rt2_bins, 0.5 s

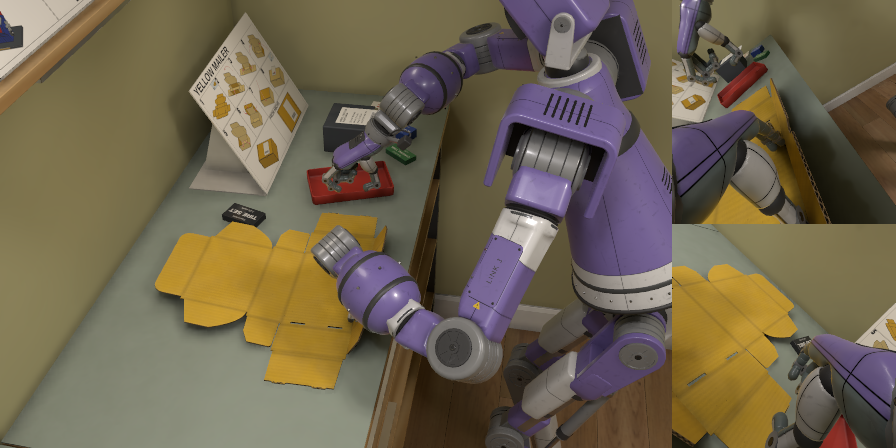R 477 -41 915, 0 0 -100, 91 41 0, 28, tips 16 17 106, 16 77 107, 6 44 75, -10 40 66. L 387 181 838, -1 1 -100, -26 97 1, 95, tips 14 8 124, 23 -102 125, 7 -102 125, -10 -40 66. Base. Camera -61 1258 1921, 32 -72 -61, -92 -38 -4

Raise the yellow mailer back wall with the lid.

0 128 128 128 128 128 128 181 128 128 128 128 128 128 128 128 128 128 128 128 160 143 183 129 133 155 3 128 128 128 129 128 129 127 127 128 128 128 128 128 128 128
